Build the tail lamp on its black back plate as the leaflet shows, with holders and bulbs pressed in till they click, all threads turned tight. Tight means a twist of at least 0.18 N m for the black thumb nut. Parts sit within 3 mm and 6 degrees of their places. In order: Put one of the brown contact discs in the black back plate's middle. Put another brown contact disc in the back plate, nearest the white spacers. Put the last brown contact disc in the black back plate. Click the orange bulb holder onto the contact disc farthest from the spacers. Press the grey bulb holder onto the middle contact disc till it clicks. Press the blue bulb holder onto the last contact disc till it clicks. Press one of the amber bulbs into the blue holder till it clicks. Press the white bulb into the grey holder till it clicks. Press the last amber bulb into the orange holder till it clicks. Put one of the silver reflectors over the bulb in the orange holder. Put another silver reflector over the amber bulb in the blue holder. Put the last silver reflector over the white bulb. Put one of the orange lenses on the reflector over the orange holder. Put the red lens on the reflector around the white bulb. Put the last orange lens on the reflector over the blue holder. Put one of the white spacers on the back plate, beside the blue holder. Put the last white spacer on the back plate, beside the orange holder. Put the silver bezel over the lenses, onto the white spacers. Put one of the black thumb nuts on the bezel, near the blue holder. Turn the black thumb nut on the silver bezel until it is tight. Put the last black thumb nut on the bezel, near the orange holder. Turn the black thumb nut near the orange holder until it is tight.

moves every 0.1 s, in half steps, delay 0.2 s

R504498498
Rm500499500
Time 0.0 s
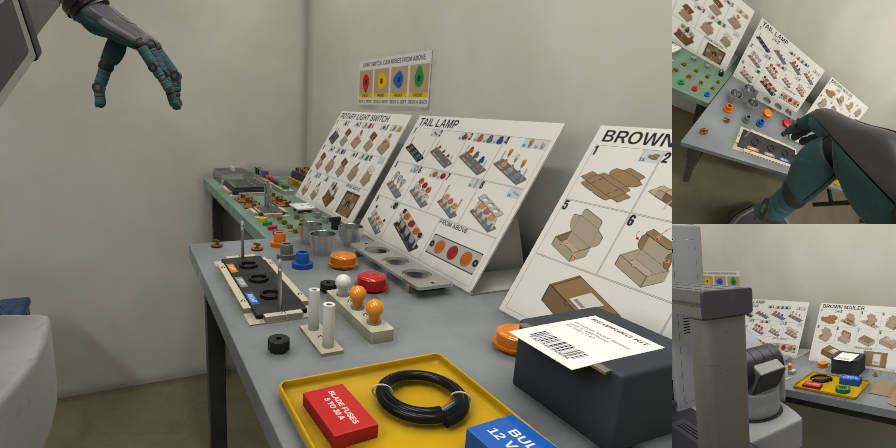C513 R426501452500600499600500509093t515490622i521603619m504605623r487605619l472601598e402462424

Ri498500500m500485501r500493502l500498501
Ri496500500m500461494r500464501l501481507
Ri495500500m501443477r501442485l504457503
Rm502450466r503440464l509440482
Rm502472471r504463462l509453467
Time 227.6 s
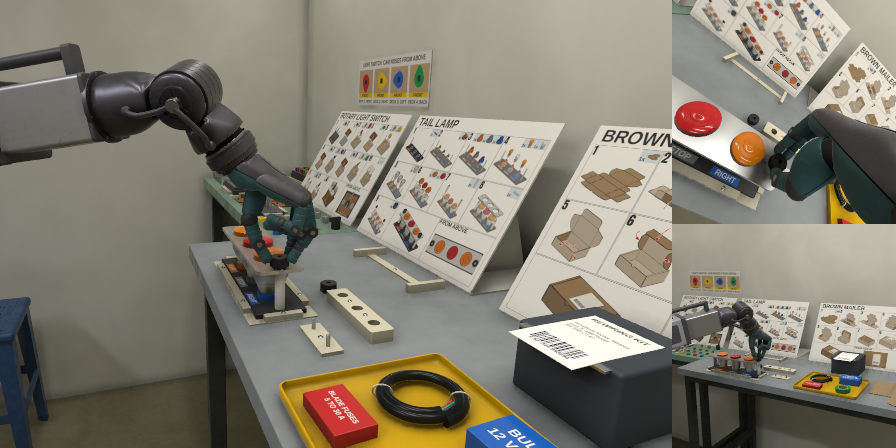C513 R484549414499600501599501511018t514530622i524563623m507564623r492529571l483531561e432502411

R499500503498602501500r500500496
R501500502498602501500r500500496
R501500502498602501500
R501500502498600501500t503511497m499492497r500500497
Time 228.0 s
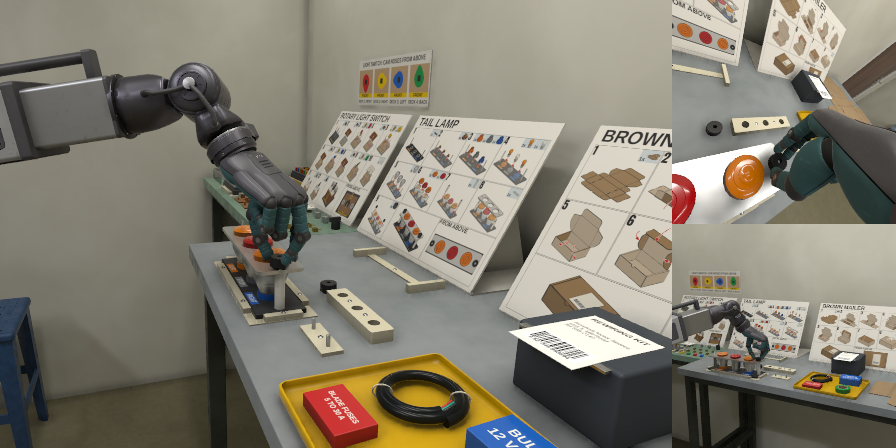C513 R484549414499600501579501439017t514531621i525563623m507564623r492528566l483531557e436502427

R501500502499594503500
R500500500499560503500
hold
hold
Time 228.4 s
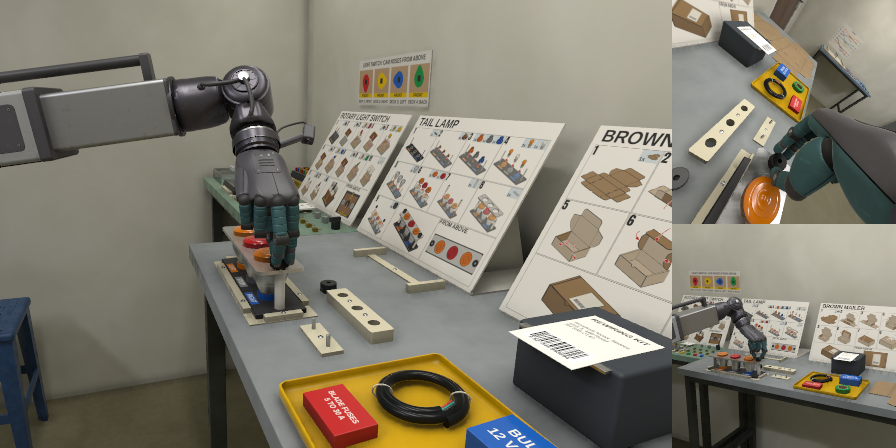C513 R484549414500600500522500402017t514530622i525563623m506564623r492528565l483531557e450502436

hold
R500498500500496500500t502506498i499496499m500496498r500500499
R500496500500484500500t500499500i500499500m500499500r500500501l501500500
R500496500501450502500i500501500m500501500r499500500l500500499
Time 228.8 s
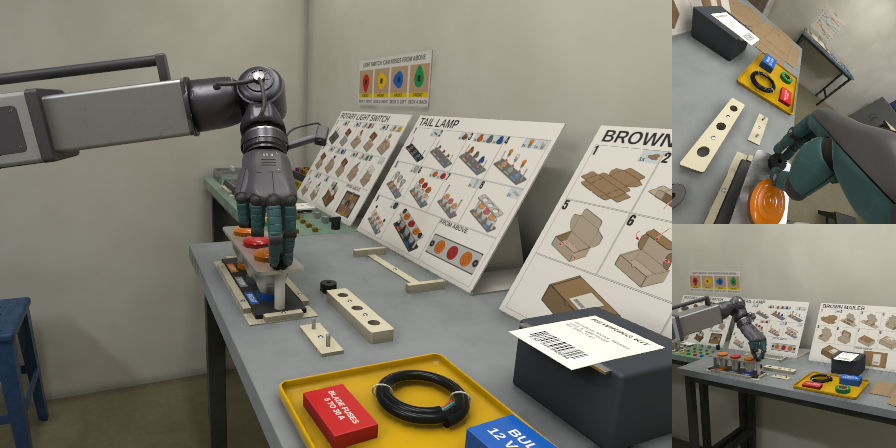C513 R484549414500600500519500402018t514530622i525563623m506564623r492528565l483531556e450502437

R498496501501418502500t500499500r500500499l499500500
R498496501500404500500t500499500i500501500m500501500r500500499l500500501
R500496500501402497500t500498500m500501500l500500501
R502500499501400497500t500496500i500503500m500504500
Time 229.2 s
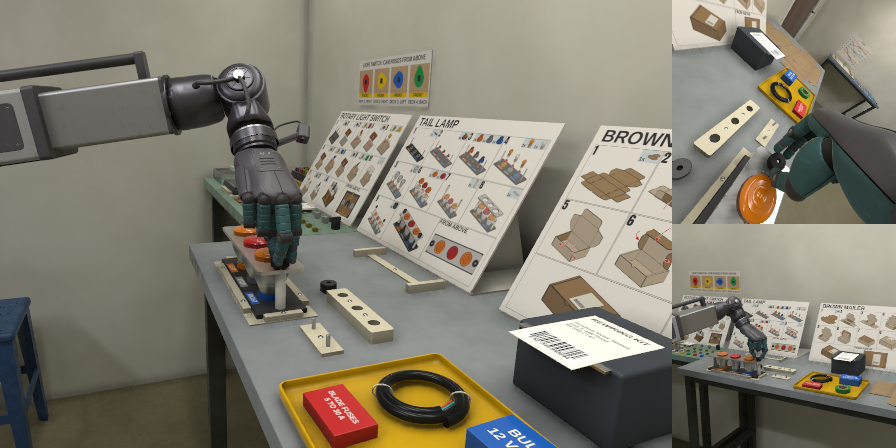C513 R484548414498600500559501419021t514529622i525565623m506565623r492528565l483531556e439501430

R501502497501400497500t500497500m500504499
R501504497501402497500
R501504497501402497500m500501500r500501505l500499504
R503504496502400499500t501500500i499501500r500501506l500500509
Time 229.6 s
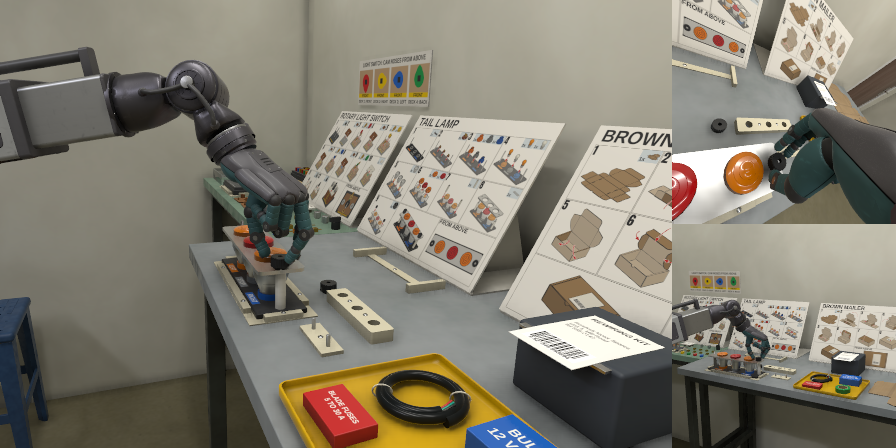C513 R484548414499600500598501481027t514526622i525568623m506569623r492528565l483531556e432502414

R503504496502402499500r500500506l500500506
R504504498502402499500r499502507l500500506
R504502498502406499500l500502507
R504500498502442499500r499502505
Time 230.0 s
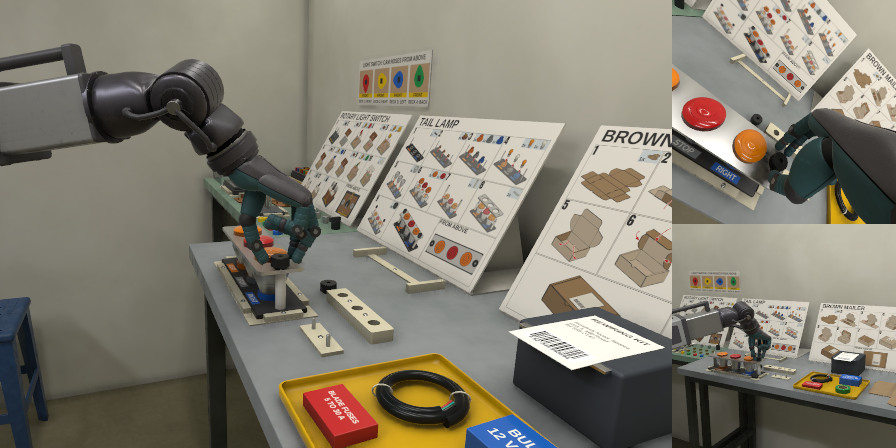C513 R484550414500600499585501553028t515526622i524569623m506570623r492529572l482531563e440503398

R502500499503478501500
Rl500501502
hold
Rt500501500i500497500m500498500
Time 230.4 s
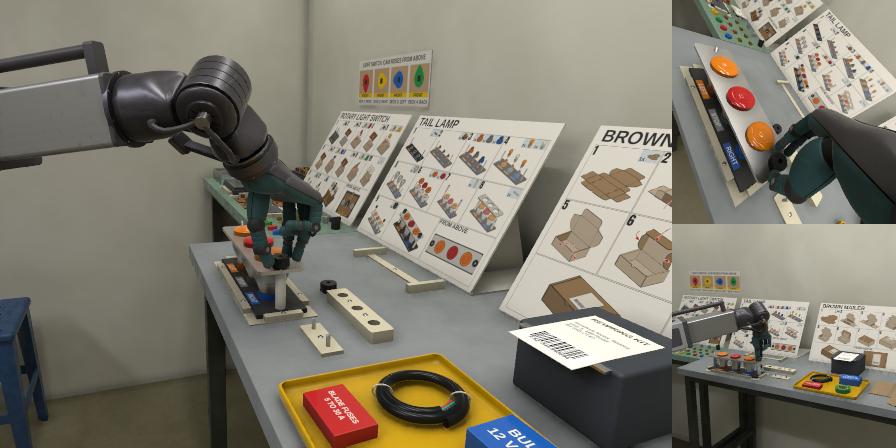C513 R484550414500600500561500579028t515526622i524569623m506570623r491531578l482532569e446503394

Rt500504500i500494500m500495500l500500501
Ri500494500m500495500
Rt500504500i500494499m500495500
Rt500499500i500494499m500495500
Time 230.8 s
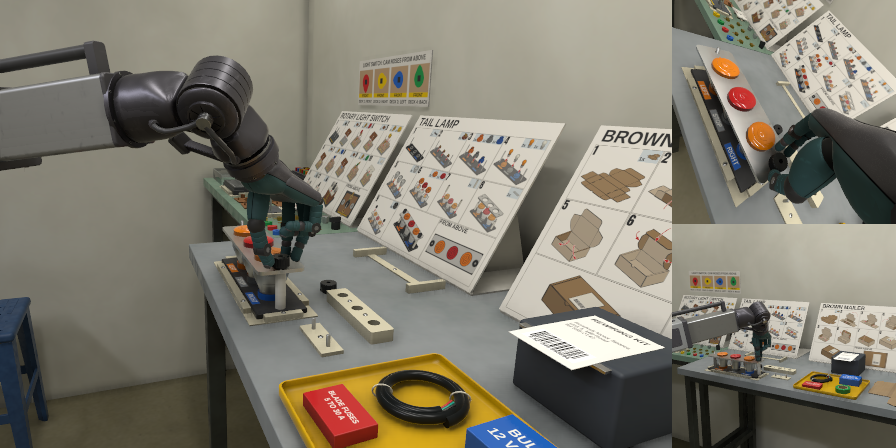C513 R484550414500600501561500579023t515528622i524565623m506566623r491531579l482532570e446503394

Rt501500500i500499500m500499500
Rt501510497i499496499m500496498r501500498l501500499
Rt502521493i498492498m499492496r501499496l501499496
R502502499500506500500t503526490i498488497m499488495l502499496
R502500499500530500500r500499496l502499496
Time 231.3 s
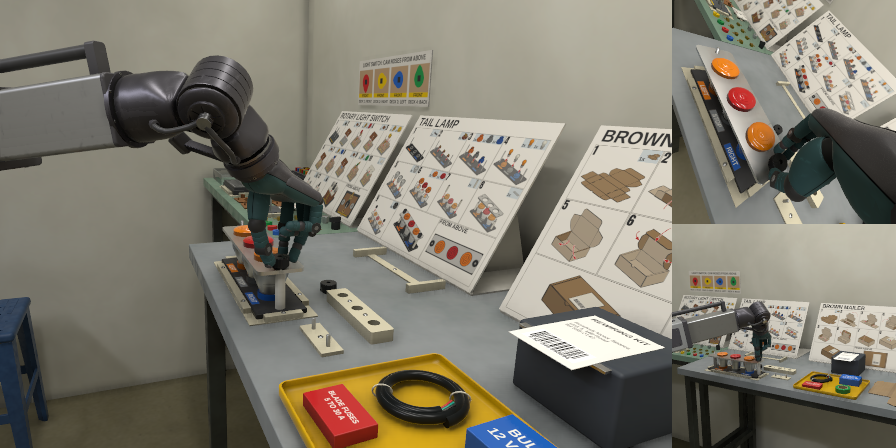C513 R484550414500600501561500579017t515530621i524562623m506563623r492531577l482532568e446503394

R502500499500554500500i498487496m500488495r500499496l501500496
R499500498500558500500r500499496l501499496
R499500498500552500500t505524490r500499496l501499496
R502500499500550500500i497489497r500499496l501500496
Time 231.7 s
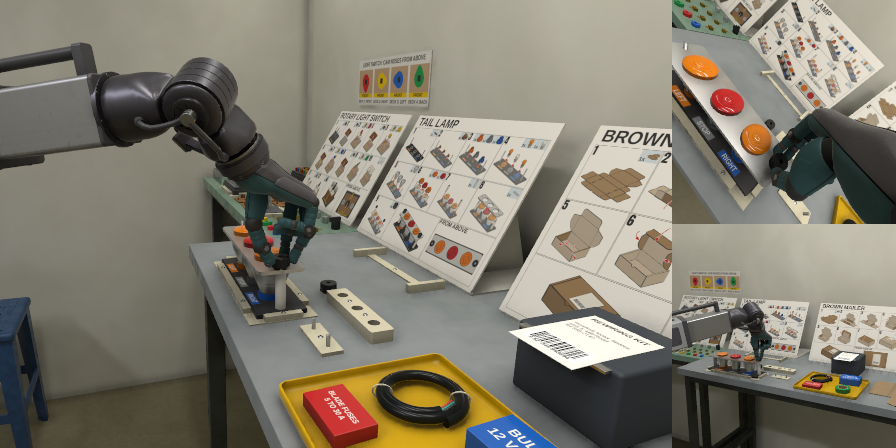C513 R484550414499600501583500555015t512531621i525560622m506563623r492530572l484531563e439503399

R502500499500550500500
R500500500500548500500t508524490m499487494r500499496l500500498
R500500500500548500500
R501500497500550500500t510524490r500500496l500500498
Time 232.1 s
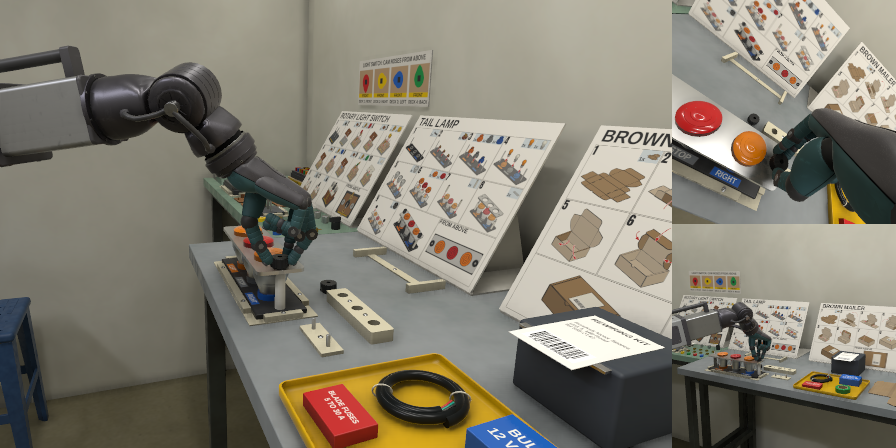C513 R484550414499600501598500521015t511531621i524559622m506563623r492529569l484531559e433503406

R501500497498550501500
R499500498498550501500
R499500498500550500500t511524490r500500497
R499500498500550500500
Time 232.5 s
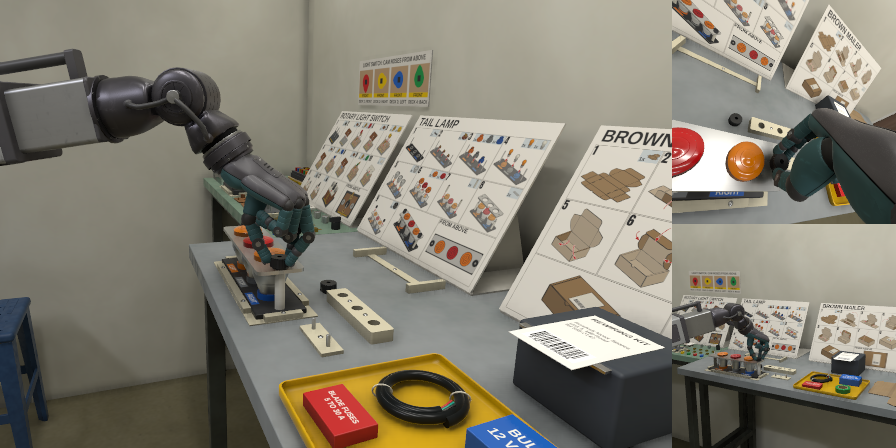C513 R484550414500600500599500483015t511531621i524560622m506563623r492528566l484531556e431503415

R499500498500548500500
R499500498500530500500t513524490i497489497m499486494
hold
hold
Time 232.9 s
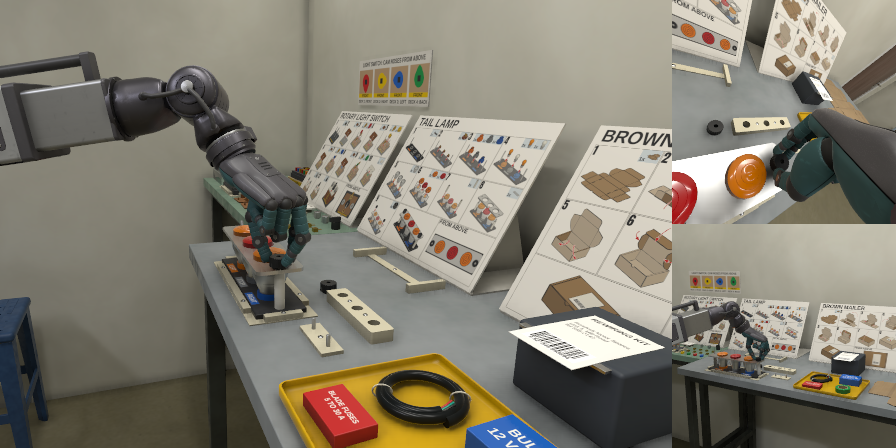C513 R484550414501600500589500454015t510531621i524559622m506564623r492528565l484531556e432503422

Rt512519493i498492498m500489496
Rt504507498i499497499m500496498r500500499
R499498498t500499500i500501500m500501500r500500501
Rr499500500
R502496499t501499500i500501500r500500499
R502494499501500502500t501499500i499501500m500501500r500500499
